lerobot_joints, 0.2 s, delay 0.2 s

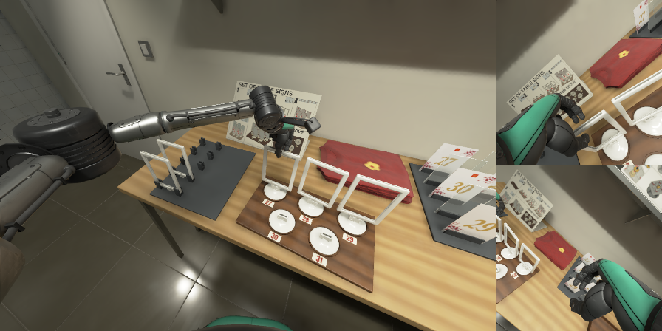R joints 100 121 -50 123 -77 95 -162, 239 -471 454, 1 0 -100, 98 -21 1, 22, tips 15 28 124, 24 65 125, 6 65 125, -10 40 66, -21 39 59. L joints 87 20 -87 88 56 -62 49, 550 -65 216, 5 -3 -100, -89 45 -6, 26, tips 15 -26 124, 23 -67 125, 6 -68 125, -10 -40 64, -21 -39 59. Torso joints 353. Base. Head 4 41. Camera 98 6 566, 73 6 -68, 8 -100 0
{"right_j1.pos": 99.7, "right_j2.pos": 120.8, "right_j3.pos": -50.3, "right_j4.pos": 123.4, "right_j5.pos": -77.4, "right_j6.pos": 94.6, "right_j7.pos": -162.3, "right_grip.pos": 23, "right_thumb_x.pos": 14.7, "right_thumb_y.pos": 28.3, "right_thumb_z.pos": 123.9, "right_index_x.pos": 24.0, "right_index_y.pos": 65.0, "right_index_z.pos": 125.4, "right_middle_x.pos": 6.0, "right_middle_y.pos": 65.4, "right_middle_z.pos": 125.2, "right_ring_x.pos": -9.9, "right_ring_y.pos": 39.9, "right_ring_z.pos": 65.8, "right_little_x.pos": -21.4, "right_little_y.pos": 39.0, "right_little_z.pos": 59.3, "left_j1.pos": 86.5, "left_j2.pos": 20.0, "left_j3.pos": -87.1, "left_j4.pos": 88.1, "left_j5.pos": 55.8, "left_j6.pos": -61.7, "left_j7.pos": 48.7, "left_grip.pos": 27, "left_thumb_x.pos": 15.1, "left_thumb_y.pos": -26.2, "left_thumb_z.pos": 124.0, "left_index_x.pos": 23.4, "left_index_y.pos": -67.4, "left_index_z.pos": 125.3, "left_middle_x.pos": 6.1, "left_middle_y.pos": -67.7, "left_middle_z.pos": 125.0, "left_ring_x.pos": -9.7, "left_ring_y.pos": -40.0, "left_ring_z.pos": 63.8, "left_little_x.pos": -21.2, "left_little_y.pos": -39.2, "left_little_z.pos": 58.6, "t1.pos": 353.3, "forward.pos": 0.0, "left.pos": 0.0, "turn_left.pos": 0.0, "pan.pos": 4.3, "tilt.pos": 41.2}

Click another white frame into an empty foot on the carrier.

{"right_j1.pos": 99.7, "right_j2.pos": 120.8, "right_j3.pos": -50.3, "right_j4.pos": 123.4, "right_j5.pos": -77.4, "right_j6.pos": 94.6, "right_j7.pos": -162.3, "right_grip.pos": 23, "right_thumb_x.pos": 14.7, "right_thumb_y.pos": 28.1, "right_thumb_z.pos": 124.0, "right_index_x.pos": 24.2, "right_index_y.pos": 65.0, "right_index_z.pos": 125.6, "right_middle_x.pos": 6.0, "right_middle_y.pos": 65.6, "right_middle_z.pos": 125.2, "right_ring_x.pos": -9.9, "right_ring_y.pos": 40.0, "right_ring_z.pos": 65.8, "right_little_x.pos": -20.8, "right_little_y.pos": 38.9, "right_little_z.pos": 58.8, "left_j1.pos": 87.7, "left_j2.pos": 19.7, "left_j3.pos": -86.0, "left_j4.pos": 88.3, "left_j5.pos": 57.1, "left_j6.pos": -63.2, "left_j7.pos": 48.3, "left_grip.pos": 27, "left_thumb_x.pos": 15.3, "left_thumb_y.pos": -26.3, "left_thumb_z.pos": 124.0, "left_index_x.pos": 23.4, "left_index_y.pos": -67.5, "left_index_z.pos": 125.3, "left_middle_x.pos": 6.0, "left_middle_y.pos": -67.8, "left_middle_z.pos": 125.0, "left_ring_x.pos": -9.7, "left_ring_y.pos": -40.1, "left_ring_z.pos": 65.8, "left_little_x.pos": -21.2, "left_little_y.pos": -39.3, "left_little_z.pos": 59.1, "t1.pos": 353.3, "forward.pos": -0.1, "left.pos": -0.1, "turn_left.pos": 0.0, "pan.pos": 4.3, "tilt.pos": 41.2}
